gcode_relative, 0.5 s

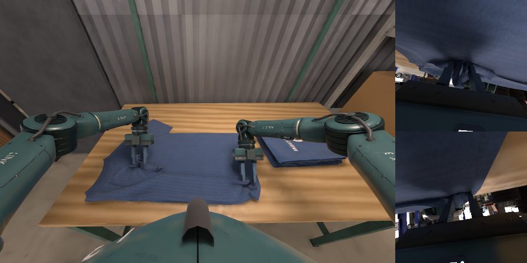R 374 -202 829, -79 0 -61, 1 -100 0, 32. L 456 254 830, -67 -1 -74, 1 -100 0, 36. Base. Head 0 43. Camera 112 0 1328, 73 0 -68, 0 -100 0

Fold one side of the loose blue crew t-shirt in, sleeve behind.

T1 G91 G1 X6.5 Y-0.4 Z2.1 A0.0 B-1.0 C-0.1 S59.5
T2 G91 G1 X3.8 Y0.0 Z1.3 A0.0 B-1.5 C0.1 S59.7
